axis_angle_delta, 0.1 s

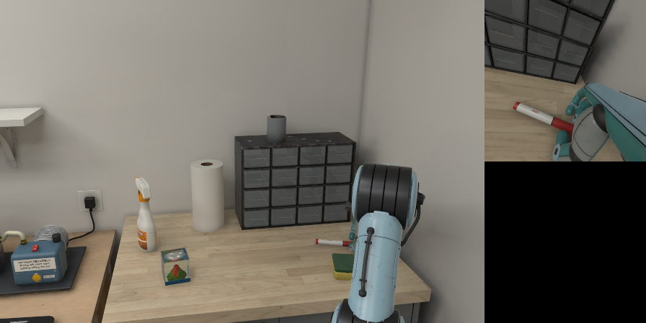R 841 -231 6, 18 24 -95, 93 -36 8, 21, tips 20 29 128, 20 83 130, 8 52 88, -12 48 78, -25 46 71. Camera -328 314 671, 94 -15 -30, -16 -99 0

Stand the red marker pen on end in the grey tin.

position: 0.0 0.0 -0.8; rotation: -0.86 0.06 -0.51 0.1; gripper: 2.1; thumb: 0.0 0.0 0.0; index: 0.0 0.0 0.0; middle: 0.0 0.0 -0.1; ring: 0.0 0.0 -0.1; little: 0.0 0.0 0.0
